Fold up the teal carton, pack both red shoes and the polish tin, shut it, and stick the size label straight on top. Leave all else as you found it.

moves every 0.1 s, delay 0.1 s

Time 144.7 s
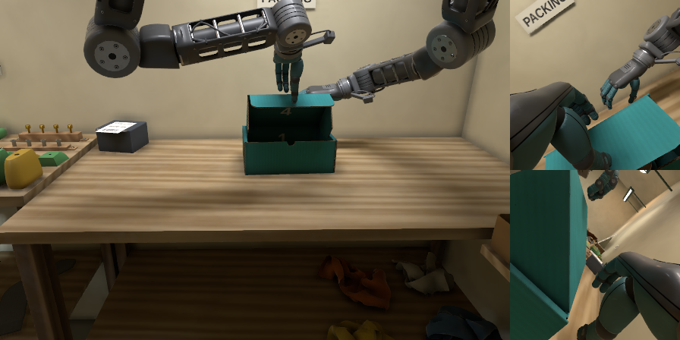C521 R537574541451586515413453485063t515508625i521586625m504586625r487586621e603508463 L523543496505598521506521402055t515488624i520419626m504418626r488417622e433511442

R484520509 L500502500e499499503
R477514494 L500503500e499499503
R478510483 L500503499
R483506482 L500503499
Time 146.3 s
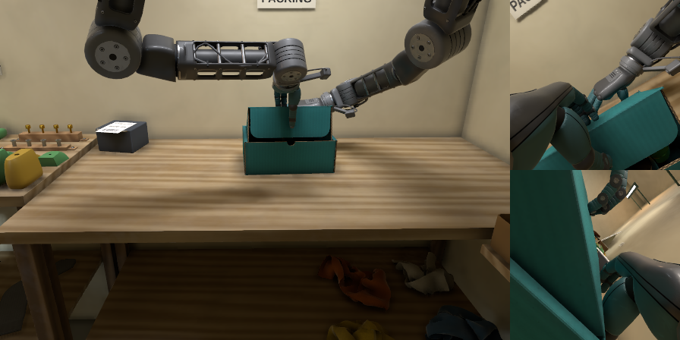C521 R526581536452587515412454485062t515508624i521586625m504586625r487586621e596510462 L523561501505594533506533406054t515490624i521421625m504420624r488422622e434511440

Rt501499501 L501513490507500500500t500496500
L501508492495500499500t499498500i501500500
L500505496482500499500t499498500m501501500r500501500
L499505497472500498500i500501500m501504499
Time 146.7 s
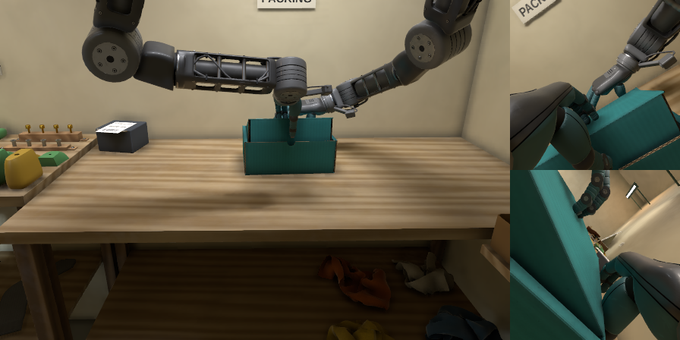C521 R526581536452587515412454485063t515507625i521585625m504586625r487586621e596510461 L523565498505595529505529404058t514491625i521420625m504416626r488421622e434512439

L500507499470500498500t501492500i500503500
Rt500501500 L500511499472500498500t501492500r500497500e504497515
L501512499479500498500t501494500i500503500m500505500r500501500
Ri500501500 L500509500488500499500t500503500i500496500m500500501r500496500
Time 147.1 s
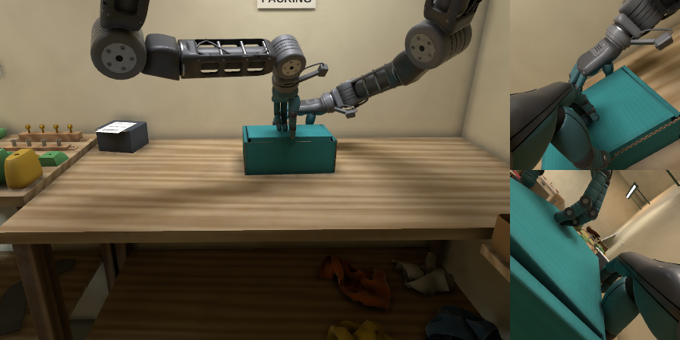C521 R526581536452587515412454485062t515508625i521585625m504586625r487586621e596510461 L523569497507599492506491401047t515483625i521423625m504419625r488421622e435511444

L500506498494500500500
hold
L500502499
Lm499499501
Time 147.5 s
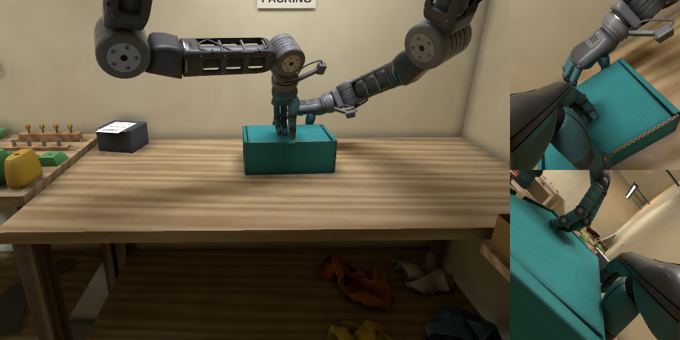C521 R526581536452586515412454485062t515508625i521586625m504586625r487586621e596510461 L523570497507599487506486401055t515488625i521418625m504419625r488418622e436511445

Rt500500499
hold
Lm500498500
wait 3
Lm500499501
Rt500500501
hold
hold
R503498508 L499489498t500498500i500501500m500500501r500502500
R507494516 L497475497t501491499i500505500m500502500
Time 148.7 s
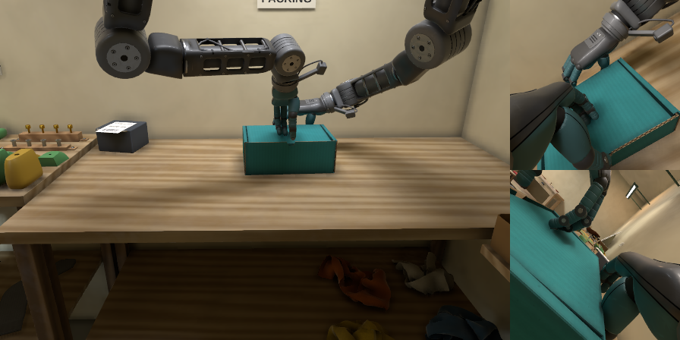C521 R527581537452587515412454485062t515508625i521586625m504586625r487586621e596509463 L523568496507599486506486401055t515488625i521418625m504417625r488418622e436511445

R514482518500501497500 L487467499504500500500t501484498i500509499m500505499
R521470514500501493500e531497498 L473468499507501502500t500501500i499500500m500501500e472487496
R528461507499502490500 L457477496510501503500i500496500e459479490
R531455504499502488500 L446484499514501504500e451473483
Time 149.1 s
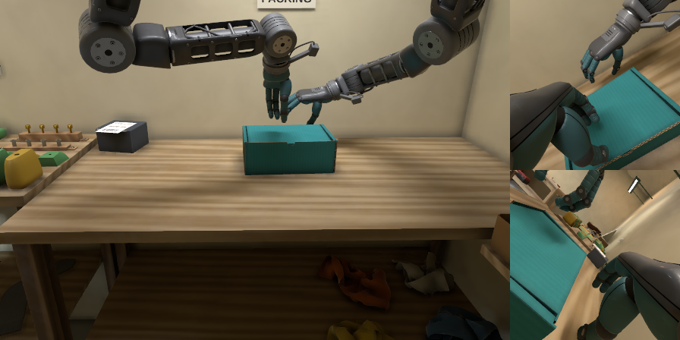C521 R536570543460590515408462487062t515508625i521586625m504586625r487586621e606507463 L513556496505600496505495400047t515483624i521421625m504420625r488419622e425506443

R529457494500502485500 L441489499515501505500e449467478
R524465482500503482500 L441491498514501505500e452463477
R513481473500503484500 L443492499514501504500e457460477
R502495471500502487500 L444495500513501504500e462459478
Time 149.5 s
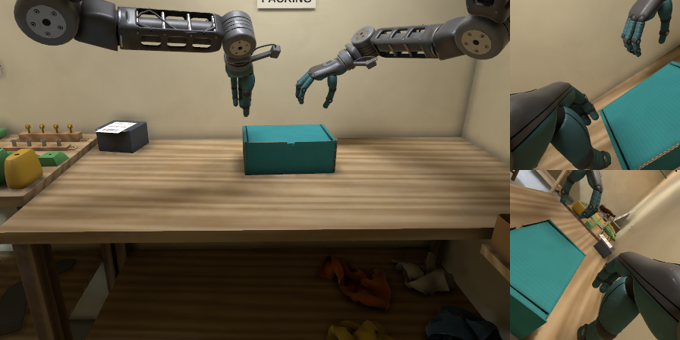C521 R547556537484597517402485491062t515508625i521586625m504586625r487586621e624503458 L488551497499598517503518402052t515486624i521419625m504420625r488419622e404491433

R497501480500501493500 L446498501512501504500e469459481
L448500503512500504500e475462485
L452503504511500504500
R500499501 L454506504510501503500
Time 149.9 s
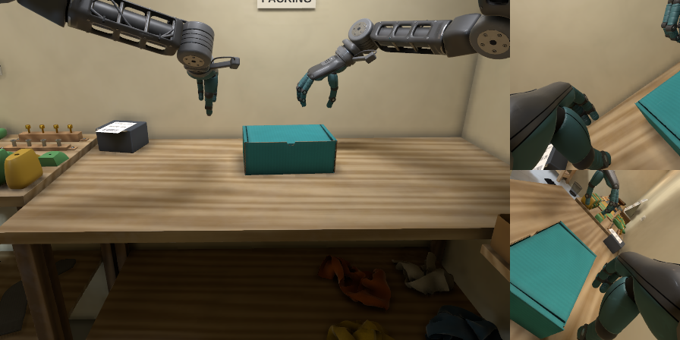C521 R546556532490598517401491493062t515508625i521586625m504586625r487586621e627503456 L466551499493594534500535406052t515486624i521419625m504420625r488419622e393474427

L455508504509501503500
L455509505509500503500
L457509506509500503500
L457509505509500503500
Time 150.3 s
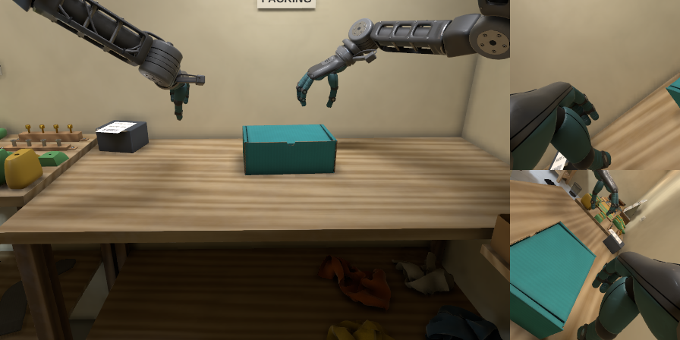C521 R546556532490598517401491492062t515508625i521586625m504586625r487586621e626503456 L447554502490588547498547412052t515486624i521419625m504420625r488419622e389465424

L457509505509500503500
L457509505509501503500
L456510506509501503500
L456510506509500503500
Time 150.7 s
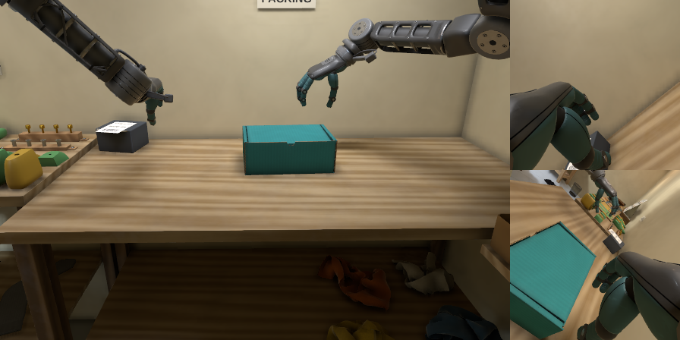C521 R546556532490598517401491492062t515508625i521586625m504586625r487586621e626503456 L428557505488580559494558419052t515486624i521419625m504420625r488419622e388462422

L457509506509500503500
L458509506509500503500
L457510505509500503500
L457510505508500503500
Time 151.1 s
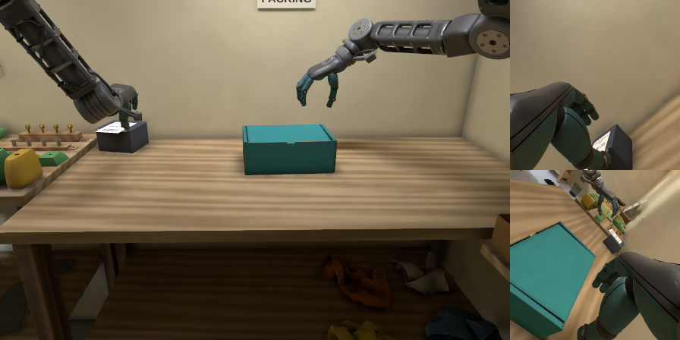C521 R546556532490598517401491492062t515508625i521586625m504586625r487586621e626503456 L410561508485571569491568428052t515486624i521419625m504420625r488419622e389465422

L458509505508501503500
L458509506509501503500e507517505
L460509506509500503500e508519507
L464508506508500502500
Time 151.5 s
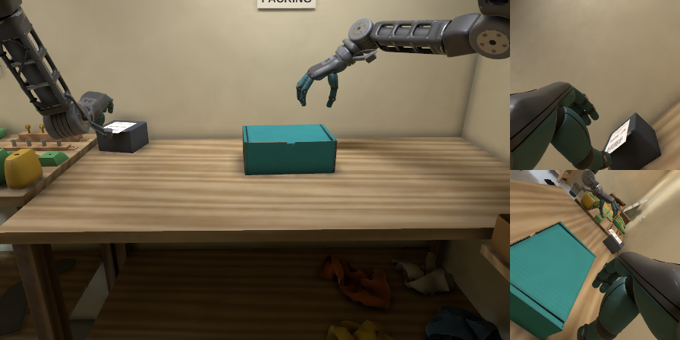C521 R546556532490598517401491492062t515508625i521586625m504586625r487586621e626503456 L392564511484561578487577437052t515486624i521419625m504420625r488419622e391472424

L477505503
hold
L499500501500499501500
L500500500
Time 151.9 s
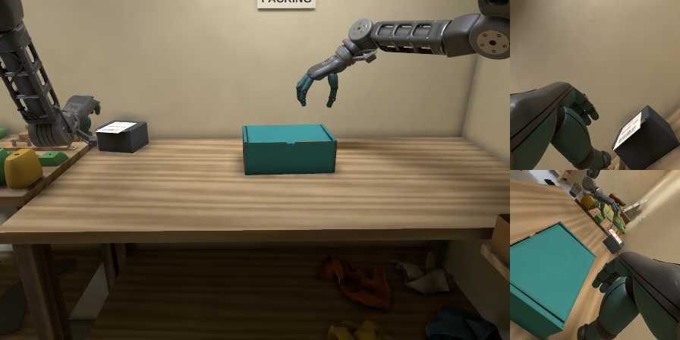C521 R546556532490598517401491492062t515508625i521586625m504586625r487586621e626503456 L386565512483558580486579440052t515486624i521419625m504420625r488419622e393475424

hold
L501501501t500494500i500505500m500505500r500505500
L502508509
L504516517i500505500m500505500r500505500
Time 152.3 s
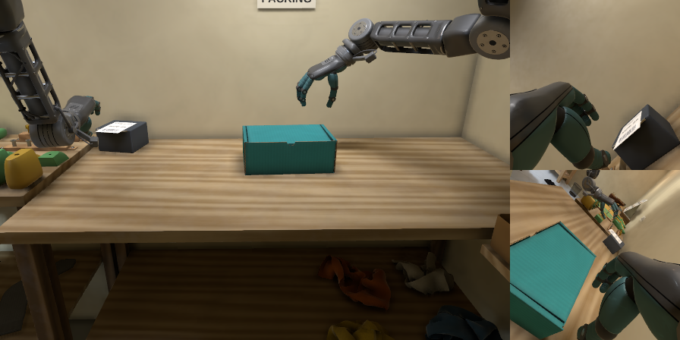C521 R546556532490598517401491492062t515508625i521586625m504586625r487586621e626503456 L386566513482558580486579440044t515482625i521423625m504423625r488423622e394477425

L506521522t500496500i500505500m500505500r500506500
L506521524t500496500i500505500m500505500
L505515523t500496500i500505500m500505500r500506500
L505509523500499500500t500496500i500505500m500505500r500506500
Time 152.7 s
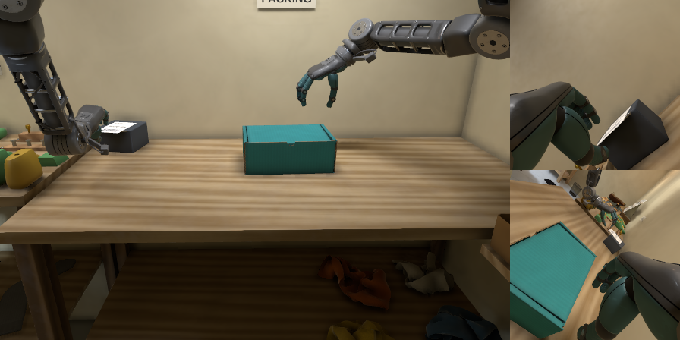C521 R546556532490598517401491492062t515508625i521586625m504586625r487586621e626503456 L389574522483558580487579440034t515478625i521429625m504429625r488429622e400487430

L504505522t500496500i500505500m500505500r500506500
L504502519t500495500i500505500m500505500r500506500
L502500512t500495500i500505500m500505500r500506500
Lt500495500i500505500m500505500r500506500
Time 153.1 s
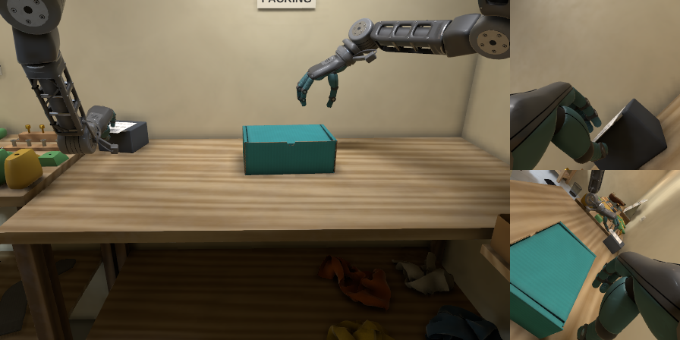C521 R546556532490598517401491492062t515508625i521586625m504586625r487586621e626503456 L391576530482558580487579440022t515472625i521435625m504435625r488437622e404490434

Lt500495500i500505500m500505500r500506500
Lt500495500i500505500m500505500r500506500
Lt500495500i500505500m500506500r500506500
Lt500495500i500505500m500506500r500506499
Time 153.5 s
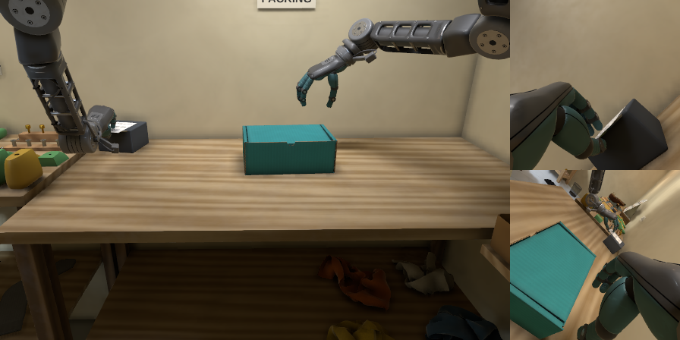C521 R546556532490598517401491492062t515508625i521586625m504586625r487586621e626503456 L390576530482558580487579440010t515466625i521441625m504442626r488445622e404490434

Lt500495500i500505500m500506500
Lt500495500i500505500m500506500
Li500501500r500501500
Lt500493497i499504498m500501498r500503500
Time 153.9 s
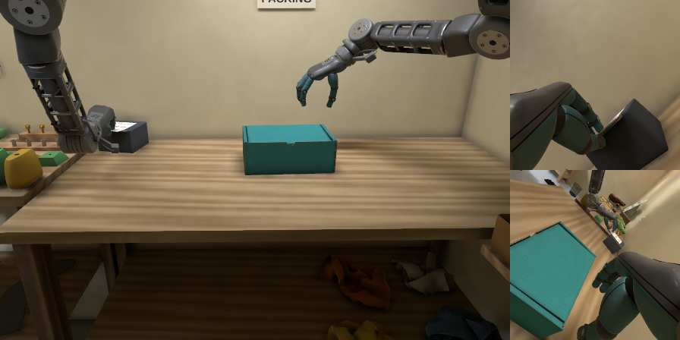C521 R546556532490598517401491492062t515508625i521586625m504586625r487586621e626503456 L390575530482558580487579440002t515463625i521445626m504447626r488449621e404490434

Lt501486494i499508496m501503497
Lt502483493i499511495m501505496
Lt501487495m501506497
Lm500507497r500502499
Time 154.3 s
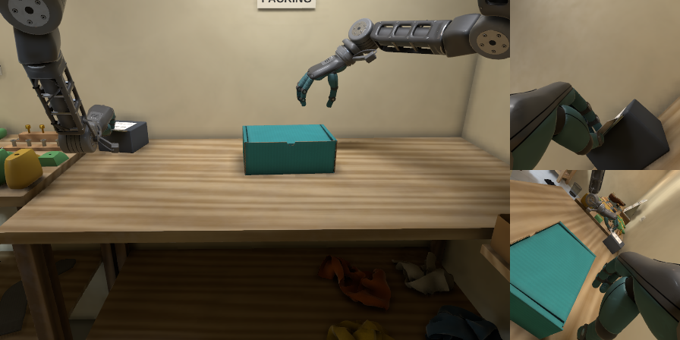C521 R546556532490598517401491492062t515508625i521586625m504586625r487586621e626503456 L390575530482557580487579440000t516459623i521445625m504447625r488451621e404490434

Rt500504500i500494500m500494500r500494500 L501501499
Rt500510500i500488500m500488500r500488500 L501493498
Rt500511500i500488500m500488500r500488500 L500483497r501502499
Rt500510500i500488500m500488500r500488500 L499472494m501504498
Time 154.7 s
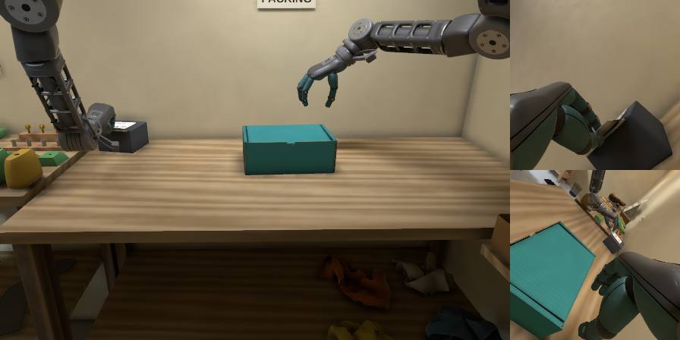C521 R546556532490598517401491492044t515516625i521575625m504575625r487576621e626503456 L391572530482558580487579440000t515459623i521447624m504449625r488452621e401487433

Rt500510500i500489500m500489500r500490500 L500463491
Rt500510500i500495500m500495500r500495500 L511459489501499500500
Rt500505500i500496500m500496500r500496500 L525463486502498500500
Rt500501499m500499500 L542476484503498500500
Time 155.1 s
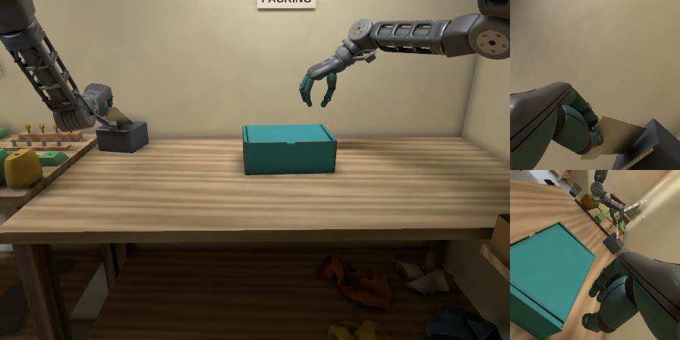C521 R546556532490598517401491492024t515527625i521566625m504566625r487567621e626503456 L395556525480557580488579440000t515458623i521447624m505448625r488453620e392472427

Rt500506498i500495499m500497499 L554488484504497500500
Rt500502500i500499500m500499500 L561494485505496500500
L562495484505496500500
L561494484505496500500
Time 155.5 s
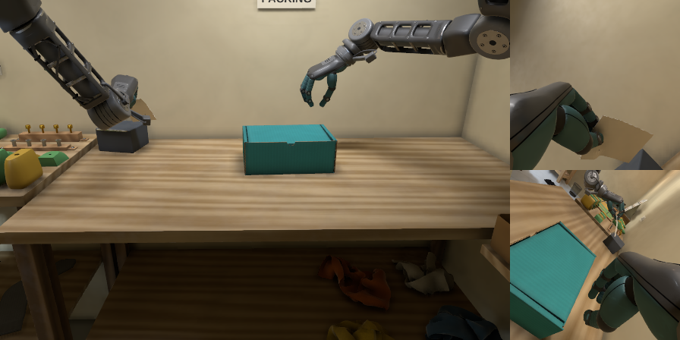C521 R546556532490598517401491492019t515529624i521564625m504564625r487565621e626503456 L419552518476552582491583445000t515458623i521447624m505448625r488453620e393475424

Ri500501500 L560494484505496500500e514525500
L560495485505496501500
L560495485505496501500
L561495484505497500500
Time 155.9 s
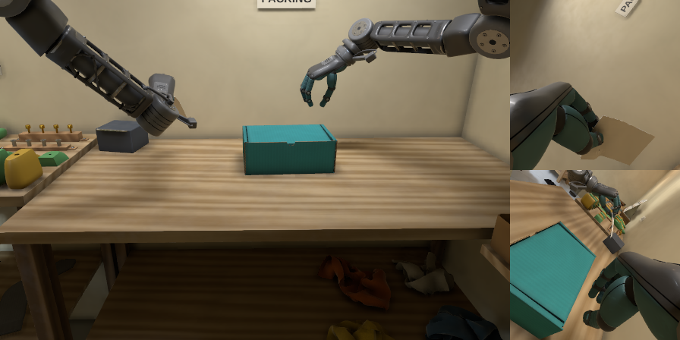C521 R546556532490598517401491492020t515529625i521565625m504564625r487565621e626503456 L444549511470546583494586450000t515458623i521447624m505448625r488453620e400487423

L560494484505497500500
L560494485504496500500
L560495485504496500500e536534501
L559496487504497501500
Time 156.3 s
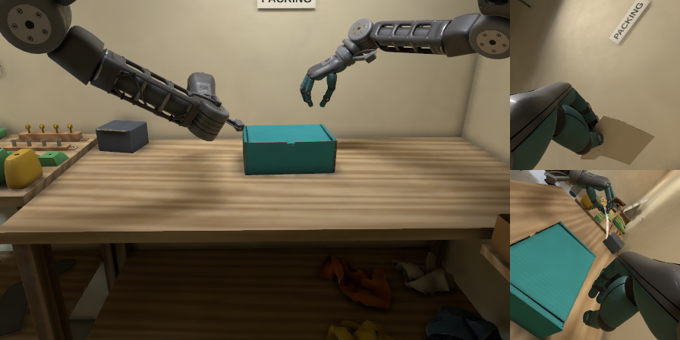C521 R546556532490598517401491492020t515529625i521565625m504564625r487565621e626503456 L469547504465541584497589455000t515458623i521447624m505448625r488453620e413502422

L557497491504497501500
L556499494503498500500
L555501497502499500500i500508497m500505497r500499500
L552502501
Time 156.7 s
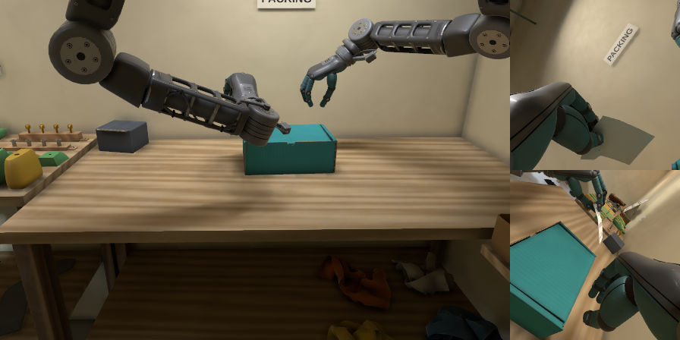C521 R546556532490598517401491492020t515529625i521565625m504564625r487565621e626503456 L493547500461537584498591459000t515458623i521447624m505448625r488453620e432514422

L550503504
L550503505e543513511
L549505505
L541510503
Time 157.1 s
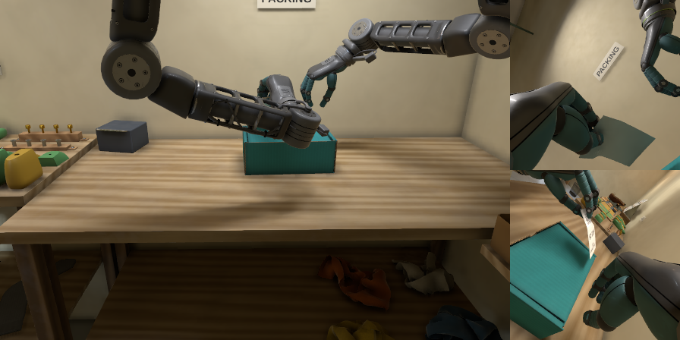C521 R546556532490598517401491492020t515529625i521565625m504564625r487565621e626503456 L514548502461537584498591459000t516458623i521447625m505448624r488452620e451520426

L530516501
L516522499
L506524498
L500516498
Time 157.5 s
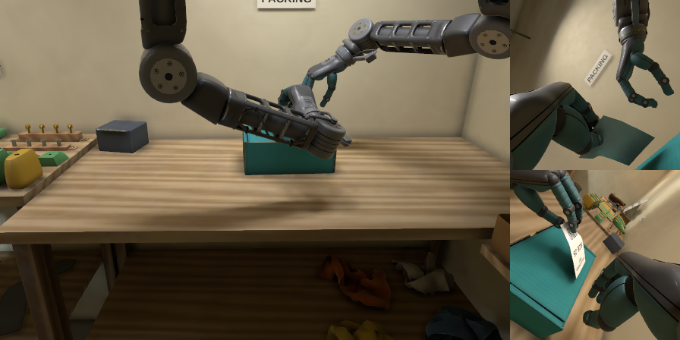C521 R546556532490598517401491492020t515529625i521565625m504564625r487565621e626503456 L522556502461537584498591459000t516458623i521447625m505448624r488452620e463521427

hold
hold
hold
R488502493498500499500 L503505499498499502500
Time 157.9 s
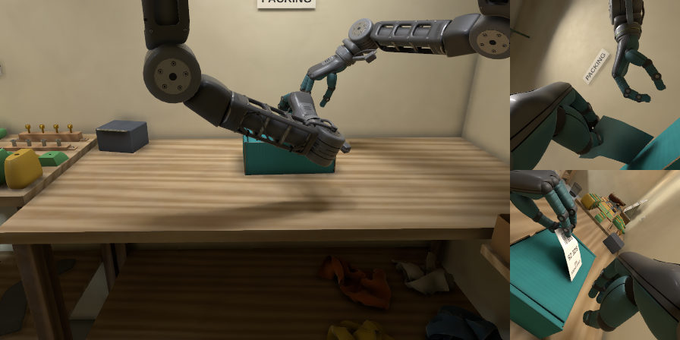C521 R546556532490598517401491492020t515529625i521565625m504564625r487565621e626503456 L522558502461537584498591459000t516458623i521447625m505448624r488452620e463521427

R475503484496501498500 L505510498496499505500
R463504476495501497500 L504512498496499505500
R457505471494501496500 L502512498497499504500
R457508470494500496500 L501512498t502489496r500499500
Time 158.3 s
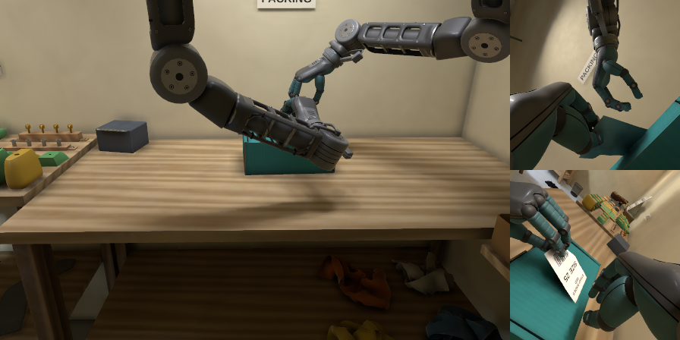C521 R533558523494599510400495494020t515529625i521565625m504564625r487565621e620506457 L524563501457539582493589454000t516458623i521447625m505448624r488452620e467521426

R463511473495500497500 L501513497499500501500
R479518478 L500513497
R492521483 L501512497
R500520488 L501507498
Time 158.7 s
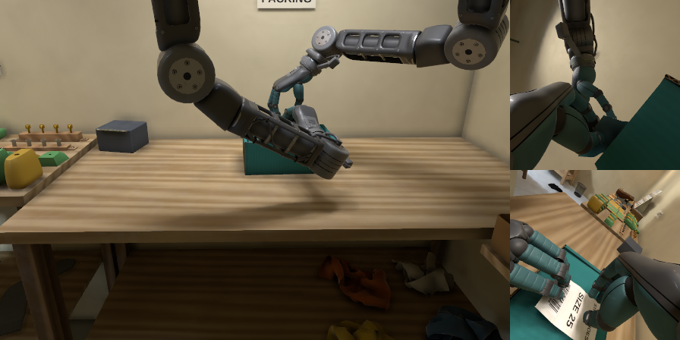C521 R522565513497600505400497494020t515529625i521565625m504564625r487565621e614509455 L524568499457539582492588454000t516459623i521447625m505449624r488451620e470521426

R500516493
R500511497500500500500 L500500500
R500509499
R501510499
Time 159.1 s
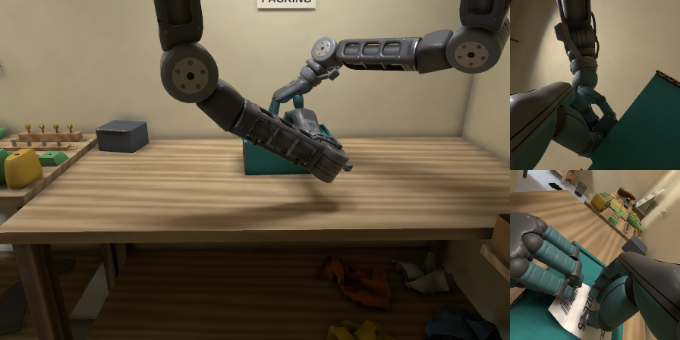C521 R522569512497600505400497495020t516529625i521565625m504564625r487565621e613510454 L524569499457539582492588454000t516460624i521448624m505448624r488450621e470521426

R501511499 Li499505498
Rt498500500
R501510497
R501510497t497500500
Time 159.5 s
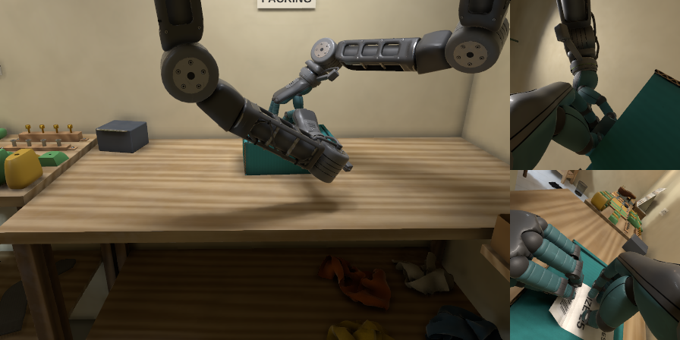C521 R522570512497600505400498495020t517529624i521565625m504564625r487565621e613510454 L524569500457539581492588454000t516460624i521449624m505449624r488449621e470521426

Rt497500500
Rt496500500 Lt500490497i500503499m500503499
L500498499t500497499i500501500m500501500r500501500
L500497500t500501500i500499500m500499500r500499500
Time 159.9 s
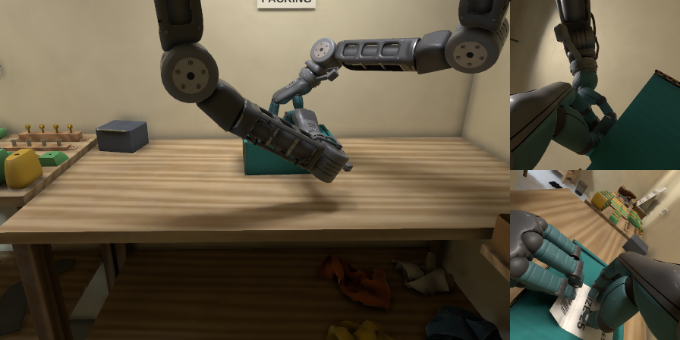C521 R522570512498600505400498495021t516529624i521565625m504564625r487565621e613510454 L524569500457539582492588454000t516461624i521449624m505449625r488449622e470521426

L500497500t500503500i500497500m500496500r500497500
Rt496500500 L500497500t500504500i500494500m500494500r500496500
L500497500t500516499i500483501m500482500r500479501
L500497501t499518499i500483501r500482500
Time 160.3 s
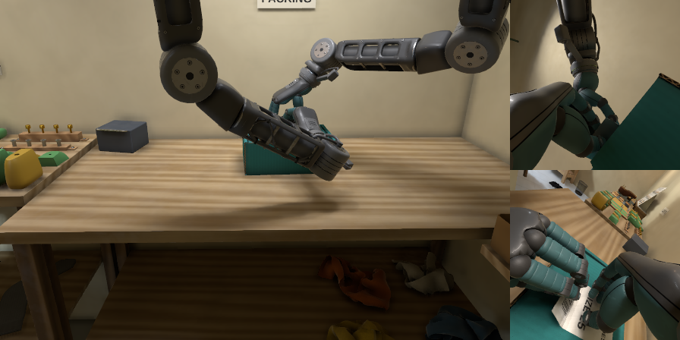C521 R522570512498600505400498495021t516529624i521565625m504564625r487565621e613510454 L524567500457539582492588454013t516469625i521441625m505440625r488441622e470521426

Rt496501501 L500497501t499517499i500487501m500487501
L499497501t499512499r500495499
Rt495501501 L499497499t499510499
L499497498t499508500i500499500
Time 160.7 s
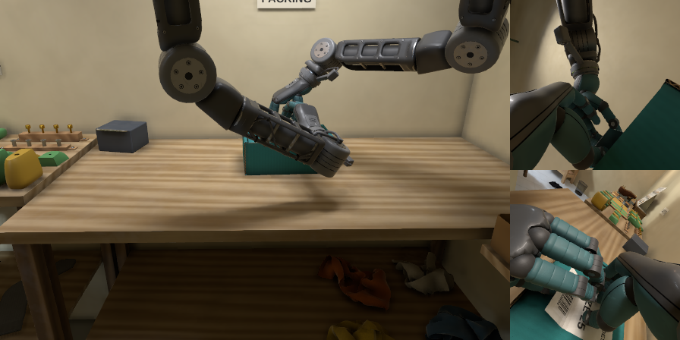C521 R522570512498600505400498495020t516529625i521565625m504564625r487565621e613510454 L524566501457539582492588454039t516482623i521428625m505428626r488427621e469521426

L499497497
L500498495t498503501
Rt494500499 L500498494t498501501
L500498493t497499501
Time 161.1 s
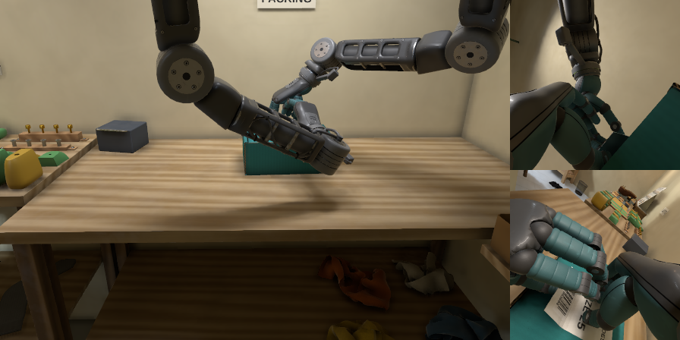C521 R522570512498600505400498495020t516529625i521565625m504564625r487565621e613510454 L525565501457539582492588454044t517487624i521428625m505428626r488427621e468521426

L500499491t497497500
L500499489t496495500
L501499487t495494499
L501499485t494493499
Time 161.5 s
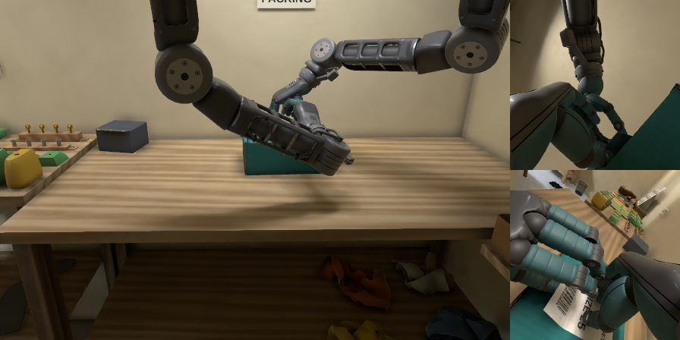C521 R522570512498600505400498495020t516530624i521565625m504564625r487565621e613510454 L524564499457538582492589455043t518485625i521428625m505428626r488427621e468521425

Rt493499500 L502499483t493493499
L501500486t500496500
Rt495498501 L500499490t502499500
Rt495497501 L500499490t503500500
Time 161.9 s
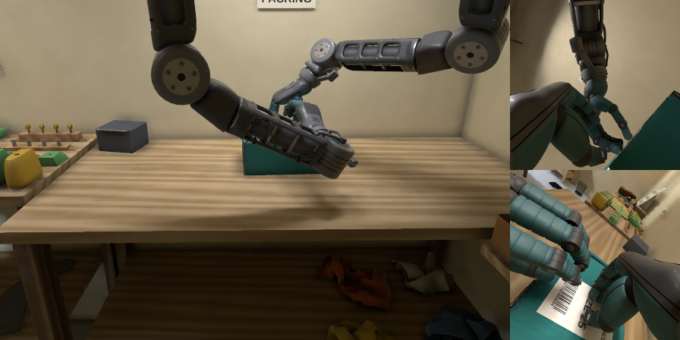C521 R522570511497600505400498495019t514531624i521565625m504564625r487565621e613510454 L525564493457539582492588454036t513479624i521428625m505428626r488427621e467521422

Rt496497501 L499500493
L499500497
Rt496496501
hold
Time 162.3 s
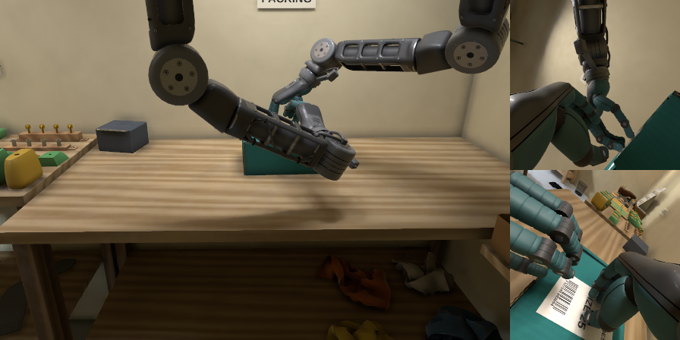C521 R522570511497600505400498495019t514530624i521565625m504564625r487565621e613510454 L525564491457539582492588454036t515479624i521428625m505428626r488427621e467521421

L499498499t500506500i500494500m499494500r500494500
R502507498t496496501 L493490494t500518500i500482500m500483500r500485501
R501504496t496495501 L485480489i500483500m500483500r500484500
R501504489 L469474489r500489500
R502504483t499495501 L455473492e446492494
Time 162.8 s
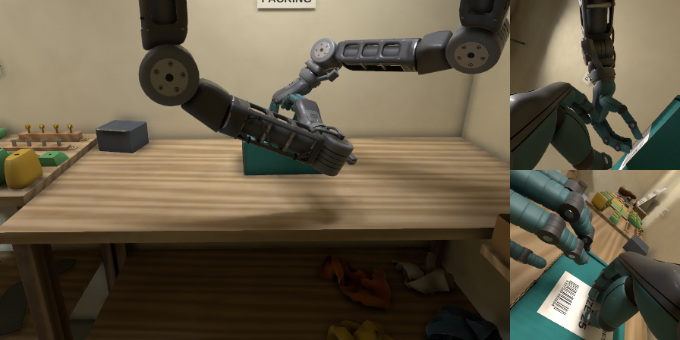C521 R522570510497600505400498495019t511530624i521565625m504564625r487565621e614511453 L521558488457539581492588454068t515495624i521411626m504411626r488412622e456521418

R503504480t503495501 L447474494r500498500e442487496
R503504479t505496501 L448476494
R503504479t506498501 L456480495
R502504481t507499501 L467485496
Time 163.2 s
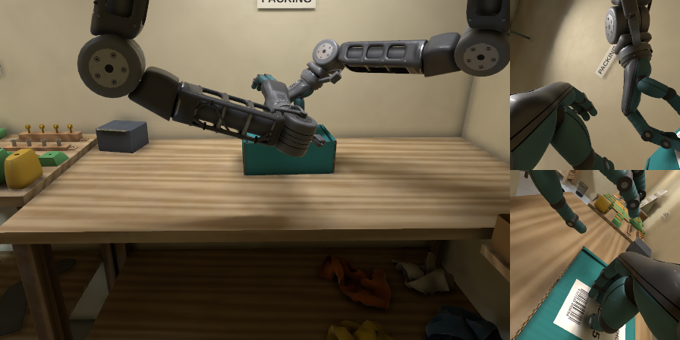C521 R522570503497600506400497494023t509526624i521565625m504564625r487565621e617511448 L499547486457539582492588453072t515497624i521410625m504409626r488409622e433514417

R501504495t507500501 L482491498
R501504512t507501501
R501504521t506501500
R500504524t501502500
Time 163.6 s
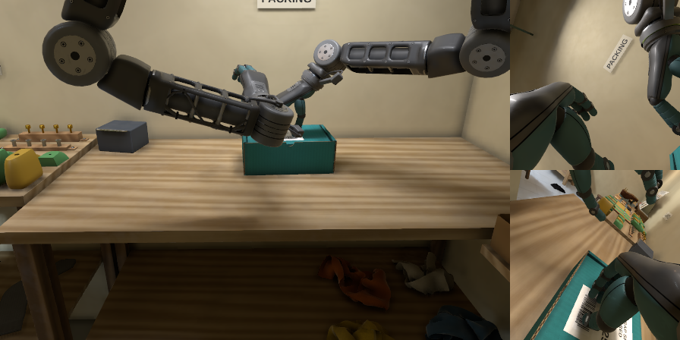C521 R522570503497600505400497494022t521527625i521565625m504564625r487565621e616511450 L493544485457539582492588454073t515497624i521410626m504409626r488409622e429512416

R499504525t496500500
R500504526
R500504525t493498500
R500502523t492497500
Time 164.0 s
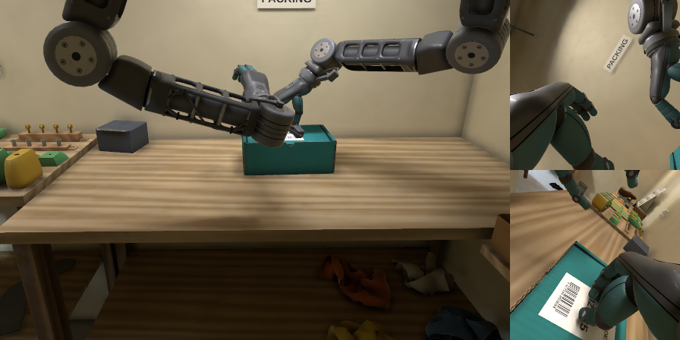C521 R521570513497600505400497495019t523531624i521565625m504564625r487565621e612510456 L493544485457539582492588454073t515497624i521410625m504409626r488409622e429512416

R501493516t491496501 L499500500
R505482507t491496501
R519474500502500501500t497499500
R535473496503500502500t501501500
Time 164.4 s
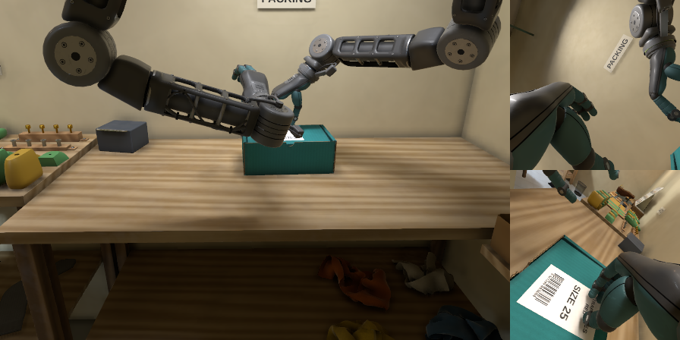C521 R523565518497600505400497494022t513527625i521565625m504564625r487565621e614508457 L492544485457539582492588454073t515497624i521410625m504409626r488409622e429512416

R547474494504500503500
R552474494504500503500t502501500
R553474494504500503500
R551475495504500502500
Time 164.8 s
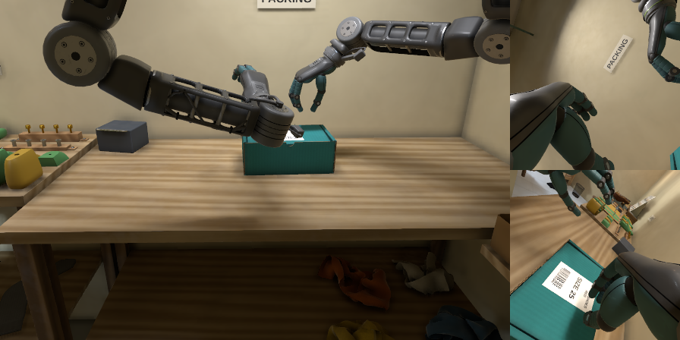C521 R543553515493599511400494494021t515528625i521565625m504564625r487565621e634502449 L493544485457539582492588454073t515497624i521410625m504409626r488409622e429512416

R543479496504499502500
R532484497503499502500
R518492498
R506498499
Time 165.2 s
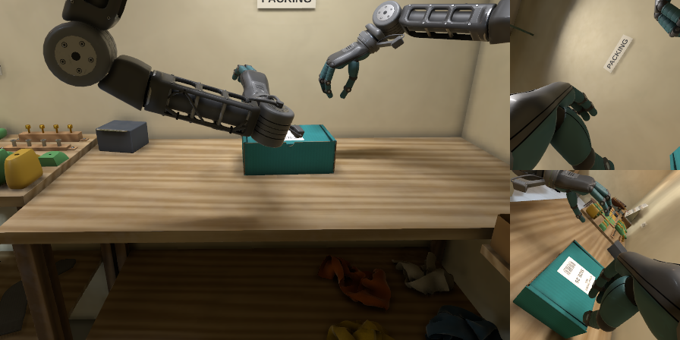C521 R559545514490598517401491493021t515528625i521565625m504564625r487565621e646495442 L493544485457539582492588454073t515497624i521410625m504409626r488409622e429512416

hold
hold
hold
hold
R509495501t500489500i500512500m500512500r500511500 L491493499t500505500i500495500m500495500r500495500
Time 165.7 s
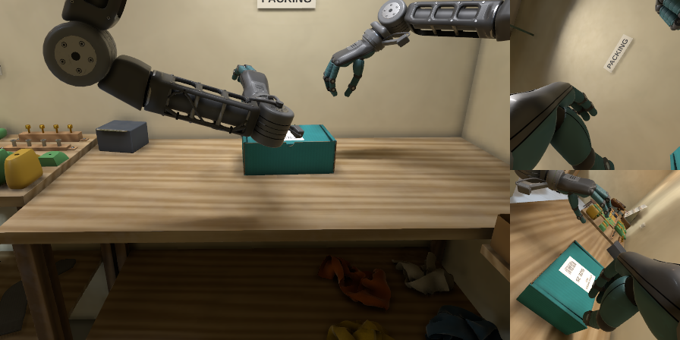C521 R560545513490598517401491493021t515528625i521565625m504564625r487565621e646495442 L493544485457539582492588454073t515497624i521410625m504409626r488409622e429512416

R518489502t500477500i500523500m500522500r500524500 L481486499
R522486502t500477499i500523500r500522500 L475483499i500496500
R521486502m500515500r500515500 L475483498
R521487502 L476483498
